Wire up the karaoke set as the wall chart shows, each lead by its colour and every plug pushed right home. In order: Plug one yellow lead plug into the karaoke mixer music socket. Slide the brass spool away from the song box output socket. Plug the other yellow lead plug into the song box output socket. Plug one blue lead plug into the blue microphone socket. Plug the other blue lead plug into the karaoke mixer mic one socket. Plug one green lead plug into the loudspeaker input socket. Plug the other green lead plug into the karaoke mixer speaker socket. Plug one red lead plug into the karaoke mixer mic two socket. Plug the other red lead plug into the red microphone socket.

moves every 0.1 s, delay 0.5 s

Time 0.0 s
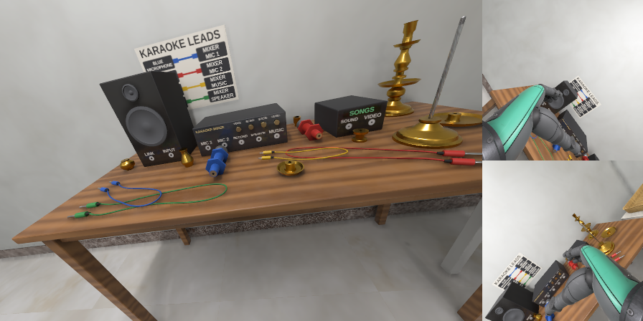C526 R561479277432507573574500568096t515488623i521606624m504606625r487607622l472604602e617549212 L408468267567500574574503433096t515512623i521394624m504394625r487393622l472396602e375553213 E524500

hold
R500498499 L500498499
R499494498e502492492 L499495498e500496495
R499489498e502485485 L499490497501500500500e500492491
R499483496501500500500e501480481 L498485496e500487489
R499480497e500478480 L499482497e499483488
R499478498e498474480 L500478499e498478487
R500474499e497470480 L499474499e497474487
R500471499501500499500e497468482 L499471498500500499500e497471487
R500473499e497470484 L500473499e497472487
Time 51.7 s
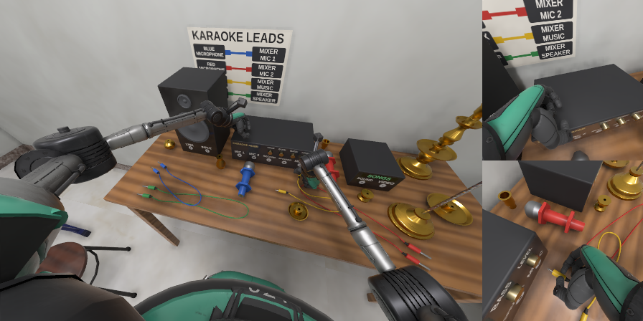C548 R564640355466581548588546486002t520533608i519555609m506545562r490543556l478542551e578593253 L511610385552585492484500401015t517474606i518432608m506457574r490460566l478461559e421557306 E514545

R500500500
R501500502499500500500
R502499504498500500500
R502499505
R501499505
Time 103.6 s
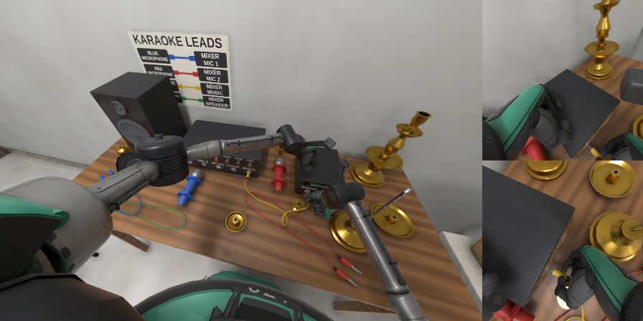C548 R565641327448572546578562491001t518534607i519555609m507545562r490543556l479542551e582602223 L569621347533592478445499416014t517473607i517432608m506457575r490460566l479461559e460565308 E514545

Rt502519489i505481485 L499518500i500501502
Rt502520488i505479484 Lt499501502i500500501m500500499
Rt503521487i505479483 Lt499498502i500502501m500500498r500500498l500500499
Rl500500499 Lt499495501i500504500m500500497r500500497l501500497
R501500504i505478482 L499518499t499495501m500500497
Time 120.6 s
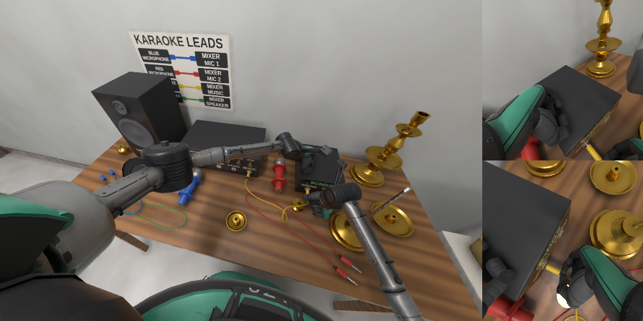C548 R564642328448572546578562491000t516539605i519553607m507545563r490542556l478541551e582602225 L571626349535592481446503416005t520465602i518434604m506456571r490459563l478461557e463568308 E514545

L497525496t498509505i499499504m500499500r500499500
Lm500500502r500500501l501500501
Lt498509505i499498504m500500503r500500502
R503499513 L496525495m500501503r500501502l500500502
R504499514 L496525494r500501502l500501502
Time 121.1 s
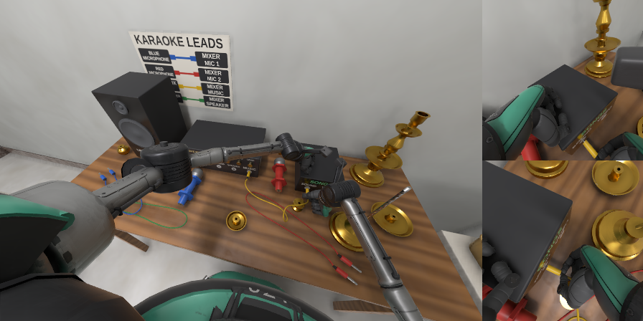C548 R565642330448572546578562490000t515539605i519553607m507545563r490543556l478541551e581602226 L570626349535592481446503416003t520463601i519435603m506456567r490459559l478460554e462568308 E514545

R504499514 L496526494m500500502r500501502
R504499515 L497526494t497507504i499501503
R504499515 L497526494t498506504i500503503m500500499r500499499l501499499
Lt498505504m500500497r500499498l501499498
R504499513 Lt498506504r500500497
L497526495t498508504m500500497r500500497l500500498
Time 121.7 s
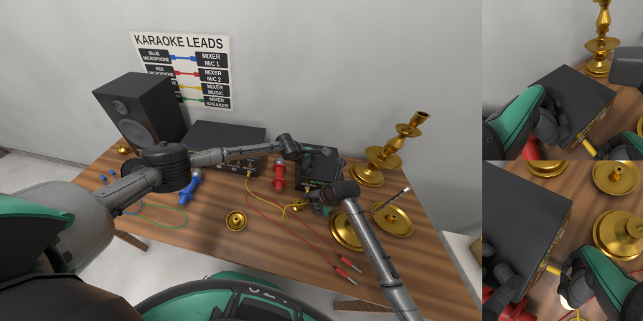C548 R565642330448572546578562490000t515539605i519553607m507545563r490543556l478541551e581602227 L570626348535592481446503416005t520464602i518432604m506457571r490460562l478461557e462568308 E514545

Li499500503r500499498
Lt498509505r500499500
Lt498509505i499499504m500500501r500500502l500500501
L497527496m500500503l500500502
L497528496t498510505r500501503l500500503
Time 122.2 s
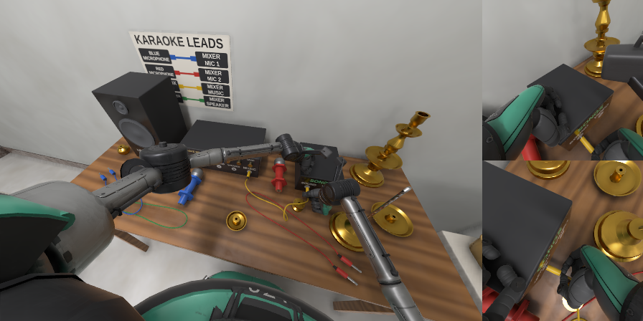C548 R565642331448572546578562491000t515539605i519553607m507545563r490543556l478541551e581602228 L570626348535592481446503416003t519463601i519435604m506456567r490459560l479460554e462568308 E514545

Li499498504m500500503
L497529495r500500502e501506496
R503498512 Lm500500502l501501501
R503497512
R503497512 Lt498508505i499499504
R502496513 Lm500500499l500500499
R502497513 Lr500500499
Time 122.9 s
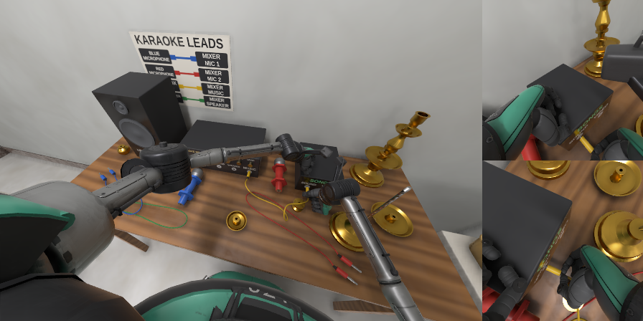C548 R565642331448572546578562491000t515539605i519553607m507545563r490543556l478541551e581602228 L570626348535592481446503416004t519464601i519435604m506457570r490460563l478460557e462568308 E514545

R501500511 Ll500499499
R501501509 Lm500500499
R501502509
R502503509
R503504509 Lm500500501
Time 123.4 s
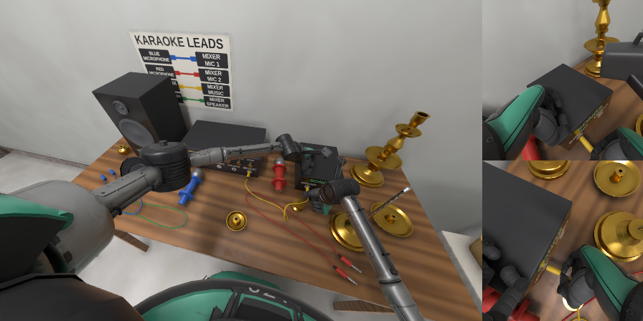C548 R565641332448572547578562491000t516539605i519553607m507545563r490543556l478541551e581602228 L570626348535592481446503416004t520464602i519434604m506457572r490459564l479461558e462567309 E514545

R504503509 Lr500500501l500500501
R505501508
R505499508
R504498509
Lm500500501
